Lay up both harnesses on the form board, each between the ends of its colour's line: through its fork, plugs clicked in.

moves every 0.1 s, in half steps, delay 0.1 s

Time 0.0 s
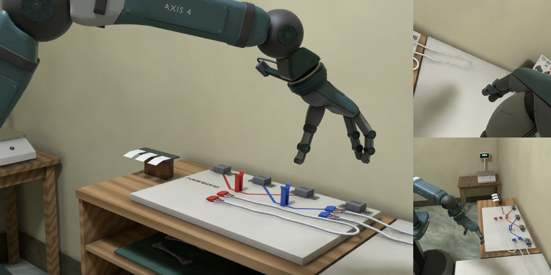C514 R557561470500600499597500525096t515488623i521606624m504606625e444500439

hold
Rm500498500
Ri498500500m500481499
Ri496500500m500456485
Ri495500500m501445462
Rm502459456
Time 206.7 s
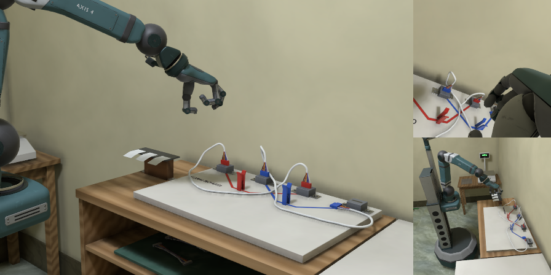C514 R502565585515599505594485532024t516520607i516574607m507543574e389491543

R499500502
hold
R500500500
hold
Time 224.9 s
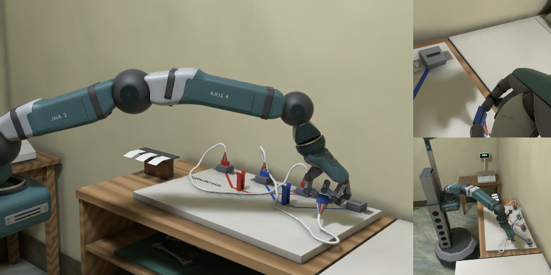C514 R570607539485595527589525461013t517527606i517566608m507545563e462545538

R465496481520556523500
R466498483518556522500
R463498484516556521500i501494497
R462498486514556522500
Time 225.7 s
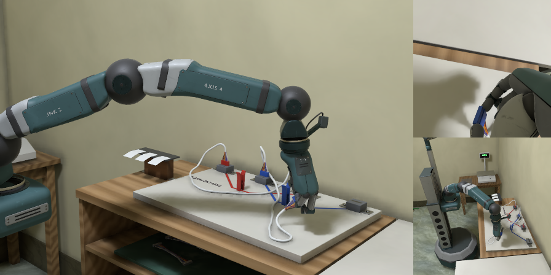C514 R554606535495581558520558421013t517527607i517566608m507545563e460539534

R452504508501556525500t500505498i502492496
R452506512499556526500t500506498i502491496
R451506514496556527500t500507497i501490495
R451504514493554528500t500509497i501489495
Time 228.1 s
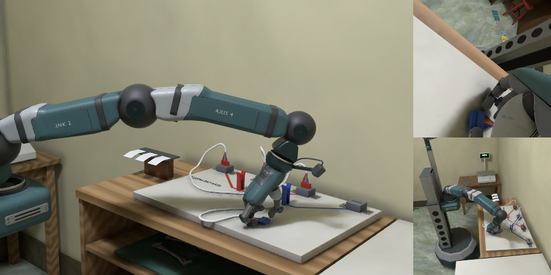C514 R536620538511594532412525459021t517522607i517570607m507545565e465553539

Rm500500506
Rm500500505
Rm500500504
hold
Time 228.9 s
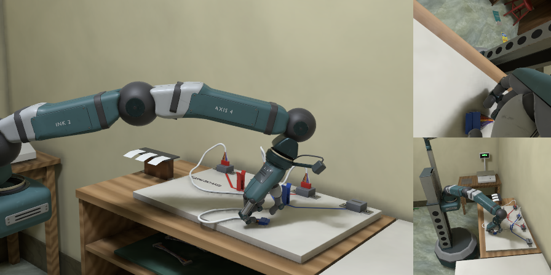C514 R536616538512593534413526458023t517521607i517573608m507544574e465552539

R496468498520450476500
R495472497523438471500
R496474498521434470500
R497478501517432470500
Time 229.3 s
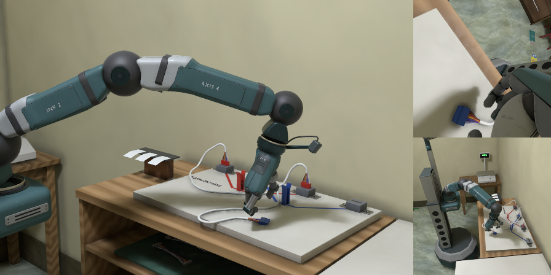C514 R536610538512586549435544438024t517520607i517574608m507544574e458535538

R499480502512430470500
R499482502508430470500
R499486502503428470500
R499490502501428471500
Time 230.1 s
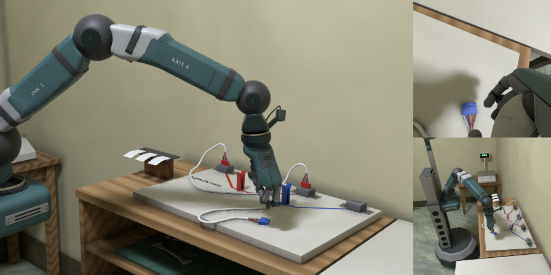C514 R534604540485584553545553428024t517520607i517574608m507544574e443516537

R497502505482430473500
R497504507477430473500
R497502507475432474500
R497502507473434474500
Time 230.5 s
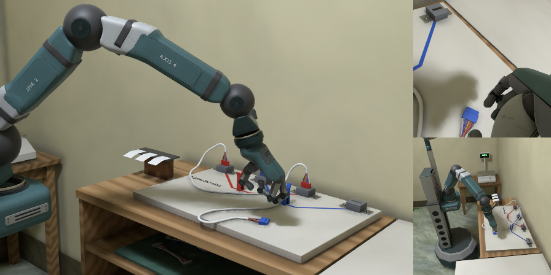C514 R534605540480593530585531457024t517520607i517574608m507544574e438511538

R494504508468434474500
R494506508466434474500
R495506506462436473500
R495510506459438474500
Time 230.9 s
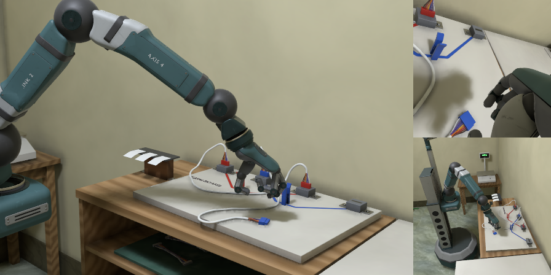C514 R533606540492600498600508499024t517520607i517574608m507544574e433507540

R495512506457440475500
R497516505453442473500
R498518504451444472500
R499520502450448471500
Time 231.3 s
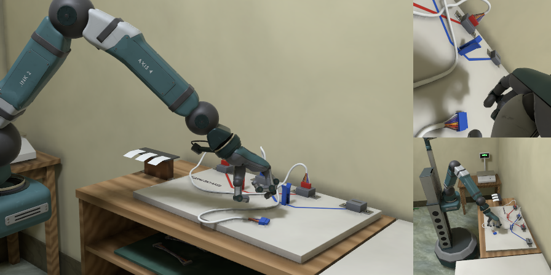C514 R533609540520593468590495542024t517520607i517574608m507544574e430505541

R499522502450454474500
R499514502468472484500
hold
R500500500498498499500
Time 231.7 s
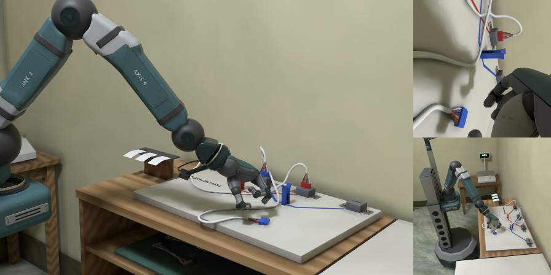C514 R534612539544576452575499566024t517520607i517574608m507544574e431505542

hold
hold
R485514504494494495500t500504500i500496500
R471528506487488489500t500503499i500498499
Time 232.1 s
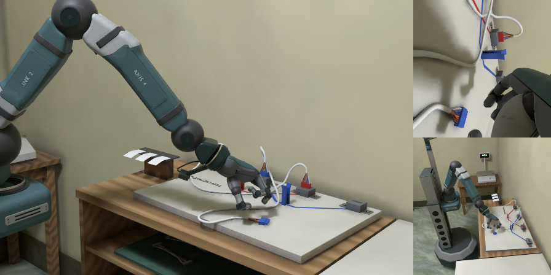C514 R534612539544576452575499566024t517520607i517574608m507544574e431505542

R468534507486488489500t500503500i500497500
R475532506489490490500t500501500i500498500
R487526505494494495500
R496520503i500498500
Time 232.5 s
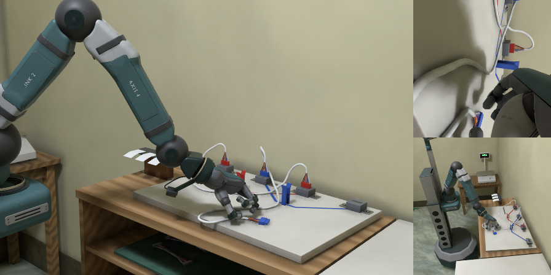C514 R529618541553568449569500572019t517523606i517571608m507544574e433507543

R500512500i500501500
Ri500501500
hold
Rt501505500i501495500
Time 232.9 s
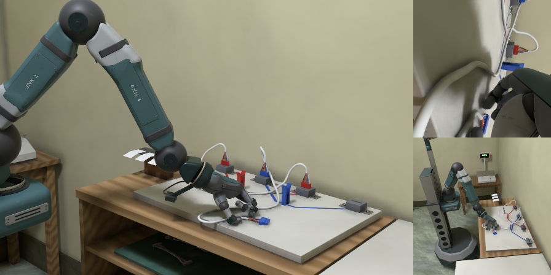C514 R528620541554567449569500573019t517524606i517570608m507544574e435508543

hold
hold
R500502500i500495500
Ri500495500
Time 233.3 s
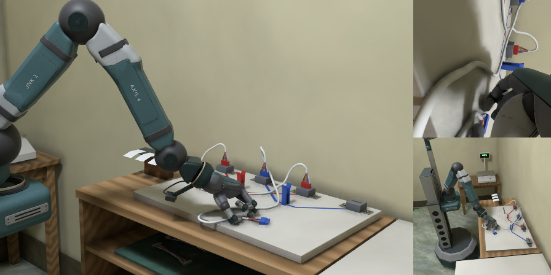C514 R528620541554567449569500573012t517528606i518566608m507544574e434508543

Rt500502500i500495500
Rt501503500i501495500
Rt501504500i501495500
Ri501495500
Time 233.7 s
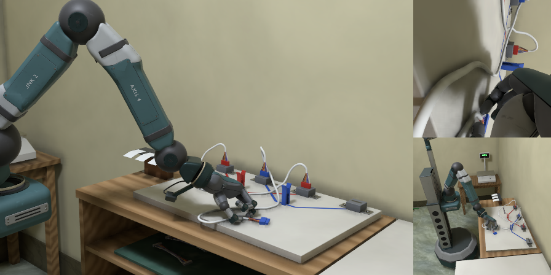C514 R528620541554567449569500573007t517530606i518560608m507544574e435508543

Rt500504500i500495500
Ri500495500
Rt500503500i500495500
Rt500503500i500495500
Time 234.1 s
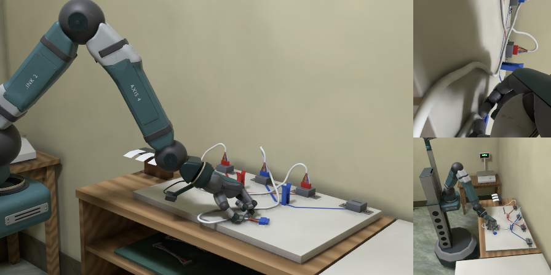C514 R528620541554567449569500573000t517535606i519555608m507544574e434508543

Rt500498500i501495499
Ri501495499
Ri501495499
Rt500501499i500499499
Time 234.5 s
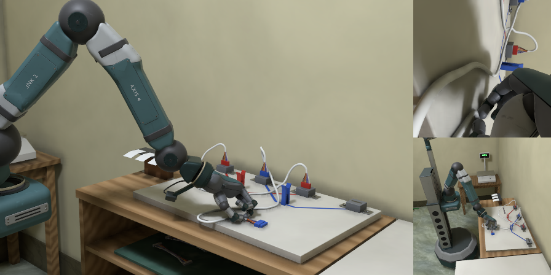C514 R528620541554567449569500573000t518534606i519551608m507544574e434508543

Rt500505498i500498498m500500499
Rt501507497i501496497m500500497
Rt501507498
Rm500500497
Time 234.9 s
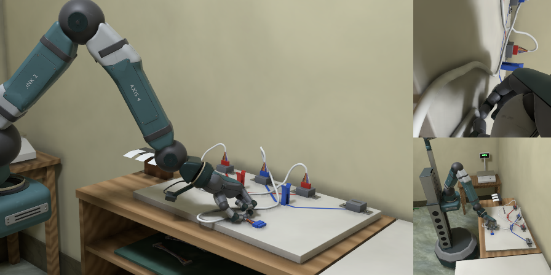C514 R528620541554567449569500573000t518535606i520551607m507544572e434508543

Rm500500497
Ri500494497m500500497
Rm500500497
Rm500500497
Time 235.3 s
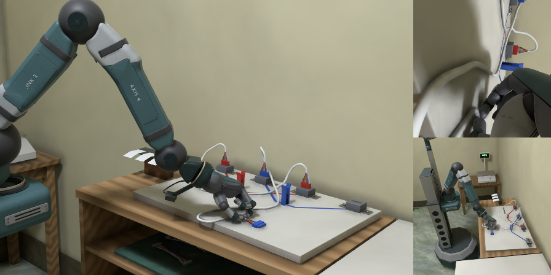C514 R528620541554567449569500573000t518535606i519551608m507544568e434508543

R496502505m500500497
R485500517503498504500m500500497
R474498532505498507500m500500497
R470498539507498508500m500501498
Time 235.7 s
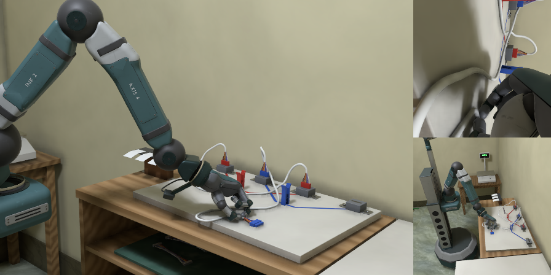C514 R526620544553569450568500573000t518535606i519551608m507544564e433507544

R469500541509498509500t500505498i501495497
R468500542510498512500t500503499i501497498
R471500537508500511500i500498498m500500501
R483500521t500499500i500505500m500500503
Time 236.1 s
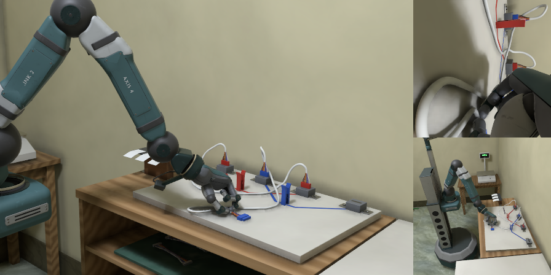C514 R520620551550574455567500574000t518535606i519551608m507545563e429504546

Rt500493501i499513500m500499504
Rt500489501i498517500m499499509
R501500503500500500500m499500506
Rt500495500m500500506
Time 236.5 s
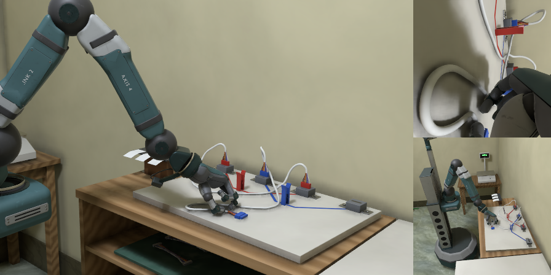C514 R518620554548576457567500574012t517527607i518565608m506544570e428504547

Rt500499499
hold
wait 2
R502486496t499494500i499505500
R503474493
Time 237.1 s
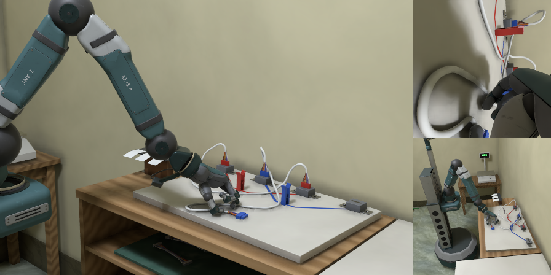C514 R518620554548576457567500574016t518525606i517569608m507544574e428504547

R510472485498502499500
R515482478495500496500
R520488472492500494500
R521490470492500494500
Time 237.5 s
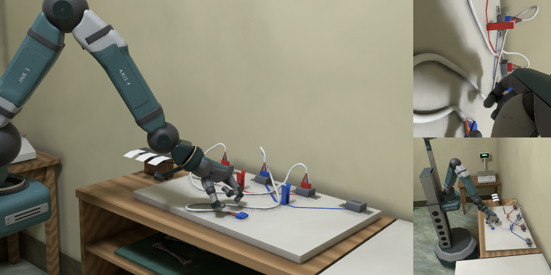C514 R519616552548576456568500574024t517520606i516574608m507544574e425502546

R514494480
hold
hold
hold
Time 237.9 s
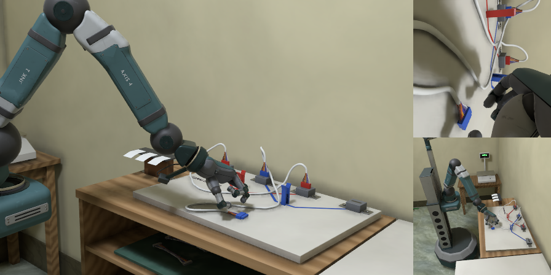C514 R523614547550572452568501574025t517519606i516574608m507544574e426502545

hold
R505518494497500496500
R510534489496498494500
R510534494
R503524499499500497500
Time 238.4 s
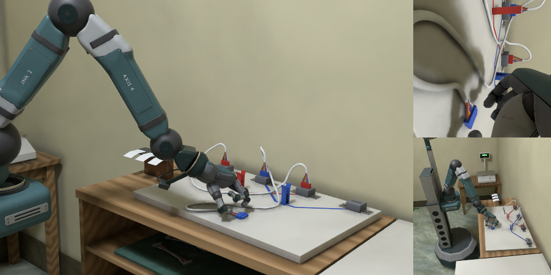C514 R524618546552570452567501574025t517519606i516574608m507544574e430505545

R500512500
hold
R500502500
Rt501504500i501495500
hold
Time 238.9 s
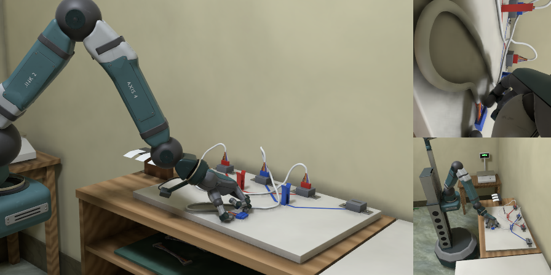C514 R524621546553569451567500574025t516519606i516574608m507544574e432506545

Ri501495500
Rt500503500i500495500
Rt500503500i500495500
Ri501495500
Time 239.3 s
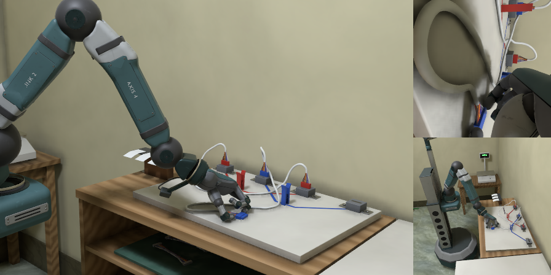C514 R524620546553569451567500574018t517523606i517569608m507544574e432506545

Rt501503500i501495500
Rt500499500i500499500
Rt500501499i500498499m500500499
Rt500503499i501496498m500500497
hold
Rt500504499i501495498m500500497
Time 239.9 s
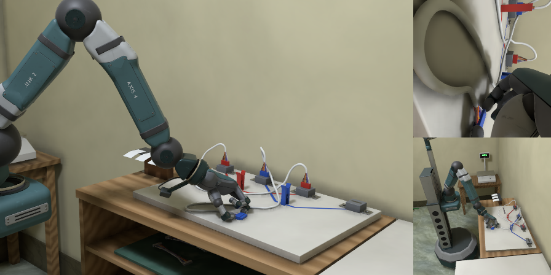C514 R525620546553569451567500574014t517525606i517566608m507544573e432506545

Rm500500497
Rm500500497
Rm500500497
Rt500505498i501492497m500500497
Rt501513495i503485493m500500497
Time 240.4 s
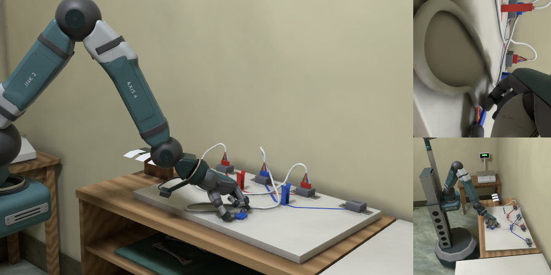C514 R524620546553569451567500574014t517527606i517566608m507544567e432506545

Rt502521490i504478487
Rt503524488i505476485m500501498
R498502499i504475485m500501498
R498496499
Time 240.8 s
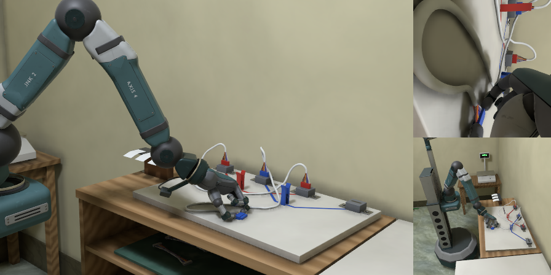C514 R525620546553569451567500574013t518527606i519566608m507544565e432506545

R498488499m500500499
R500480500t501523489i505477485m500500499
R500478500t500519491i504480488m500500498
R500474500t499515493i503484490m500501498
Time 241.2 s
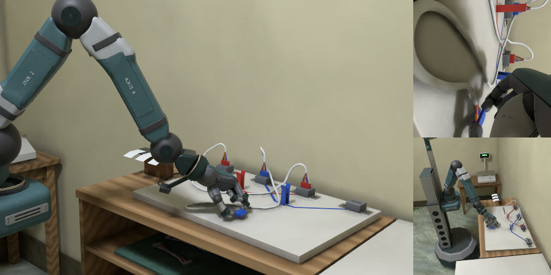C514 R524617546553569451567501574013t519527607i517565609m507545563e430505545

R500470500t499511495i503487493
R500480500
Rm500500501
hold
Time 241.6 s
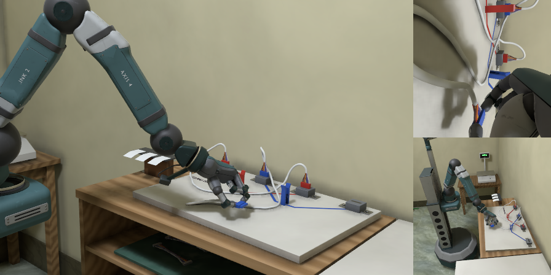C514 R524613546553569451567501574014t519527607i518565609m507546561e427503544

hold
R518462495517514502500
R537426491536528504500
R546414487545536504500
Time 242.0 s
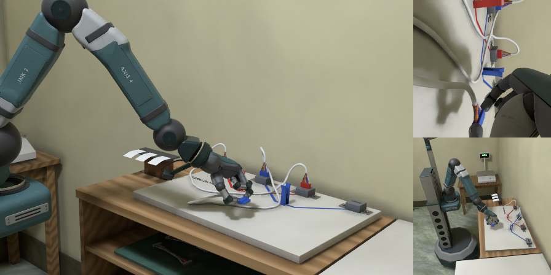C514 R526610545551572453570497571014t519527607i518565609m507546562e425502544

R549422486545536504500
R557436483543536503500
R564450482543538503500
R574470480546538502500
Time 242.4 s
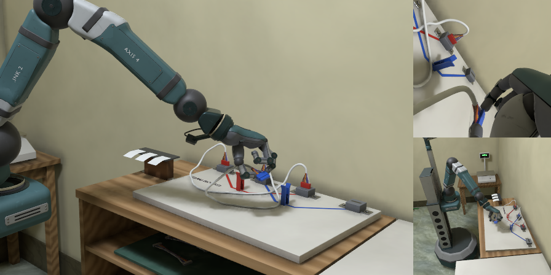C514 R536594543538587467586480546014t519527607i518565609m507546562e422500542

R579486478546538502500
R583496476547540500500t499512495i502485492m500499500
R582500477547540500500t499515493i503483490
R579504485547538500500t499518492i503481488
